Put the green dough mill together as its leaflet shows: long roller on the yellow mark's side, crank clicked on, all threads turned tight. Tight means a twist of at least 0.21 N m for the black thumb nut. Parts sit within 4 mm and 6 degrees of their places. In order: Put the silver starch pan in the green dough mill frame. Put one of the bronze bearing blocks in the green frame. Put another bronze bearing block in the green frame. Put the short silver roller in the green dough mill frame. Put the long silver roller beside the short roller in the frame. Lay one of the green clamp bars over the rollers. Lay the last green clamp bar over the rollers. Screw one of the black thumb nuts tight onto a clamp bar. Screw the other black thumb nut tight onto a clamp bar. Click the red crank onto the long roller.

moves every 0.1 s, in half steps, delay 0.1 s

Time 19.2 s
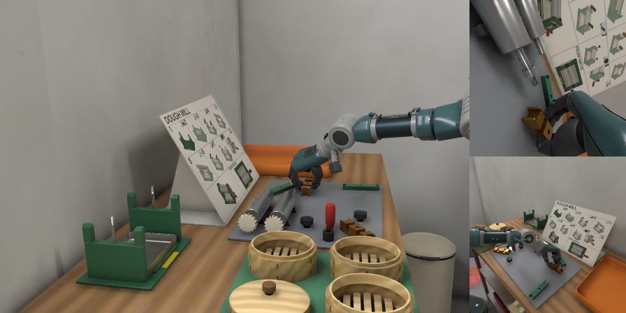C514 R548601569513585551403499526021t515529625i524565626m507565625r490540566l479540559e629541490

Rt503531486i498485494m499485493r500500497
R499492497t503531486i498484494m499484493r500500497l500500498
R499468497l500501498
R499436497t503531487i498483494r500500497l501501498e510488511
R497408497l500501498
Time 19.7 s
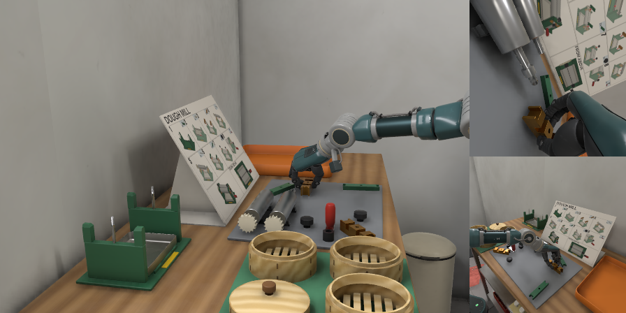C514 R548599569513585551404499526018t515531624i523564625m506564625r491540561l479540555e630540490

R500390496r500500497l500500498
R499382497
R499384497r499501498l500501498
R498386499
R499394497
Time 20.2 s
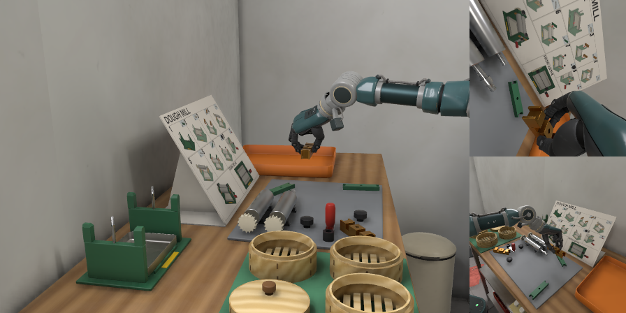C514 R548572569513585551403499526018t515531624i524564625m505564625r490540558l479541552e636533496

R499432497r500501499
R499474497
hold
Rr500502499
hold
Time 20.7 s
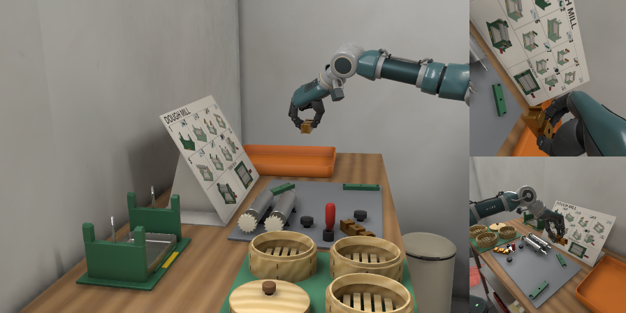C514 R548557569513585551403499526018t515531624i524564625m505564625r490542556l478542551e636528499

hold
hold
R500498496
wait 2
R502496496
hold
Re486512496
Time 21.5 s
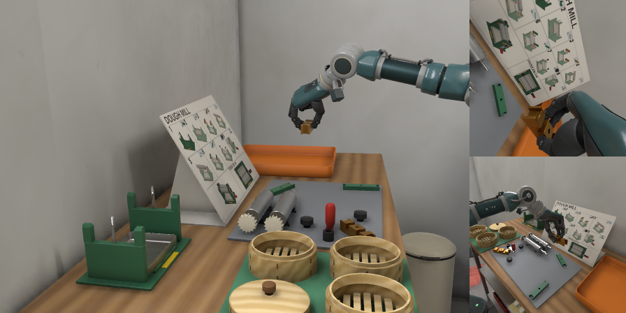C514 R549558569513585551403499526018t515531624i524564625m505564625r490543556l478542551e637528499

Re474534484
Rt502531487e462546477
Re457548474
Re453544473
Re450542474
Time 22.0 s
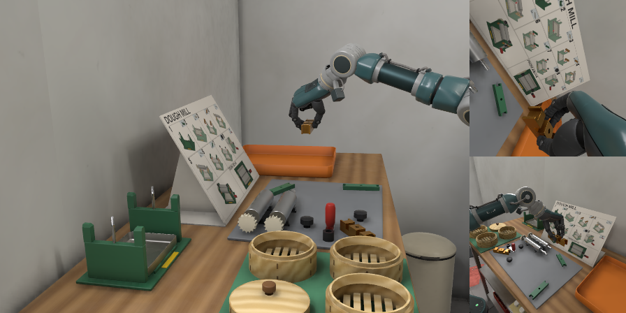C514 R549558569513585551403499526018t515531624i524564625m505564625r490543556l478542551e631537494

R500498496e450536474
Re463522484
hold
hold
R493458490500494500500
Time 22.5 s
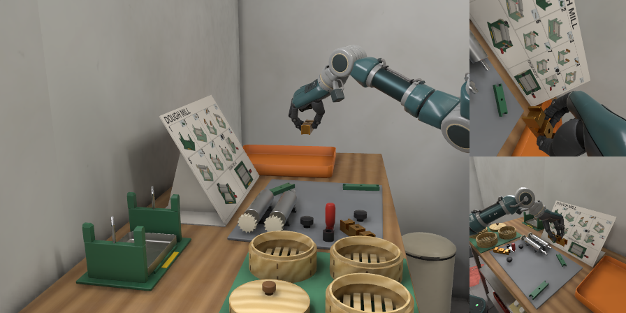C514 R549558569513585551403499526018t515531624i524564625m505564625r490543556l478542551e622545488

R482424481500484500500
R464420467500474500500
R448444451500466500500
R431466439500464500500
R421484432500464500500
